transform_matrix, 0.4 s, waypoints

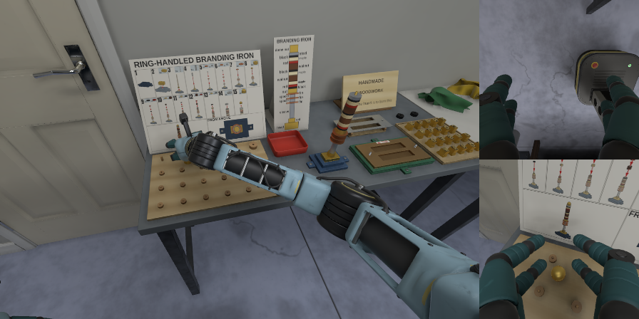R 663 47 860, 80 29 -53, 35 -94 0, 34, tips 19 -25 131, 19 25 131, -19 25 131, -19 -25 131. L 251 370 788, 0 0 -100, 0 -100 0, 112, tips 19 66 131, 19 -66 131, -19 -66 131, -19 66 131. Base. Head -12 45. Camera 132 -15 1302, 69 -15 -71, -21 -98 0
right matrix: 0.497 0.347 0.796 0.663 0.184 -0.938 0.294 0.047 0.848 0.000 -0.530 0.860; gripper: 0.034; thumb: 0.019 -0.025 0.131; index: 0.019 0.025 0.131; middle: -0.019 0.025 0.131; ring: -0.019 -0.025 0.131
left matrix: 1.000 0.000 -0.002 0.251 0.000 -1.000 -0.002 0.370 -0.002 0.002 -1.000 0.788; gripper: 0.112; thumb: 0.019 0.066 0.131; index: 0.019 -0.066 0.131; middle: -0.019 -0.066 0.131; ring: -0.019 0.066 0.131
base: 0.000 0.000 0.000
head: -0.208 0.784

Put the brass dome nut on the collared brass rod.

right matrix: 0.497 0.344 0.797 0.662 0.186 -0.939 0.289 0.049 0.848 0.005 -0.530 0.818
left matrix: 1.000 0.000 -0.001 0.251 0.000 -1.000 -0.001 0.370 -0.001 0.001 -1.000 0.788
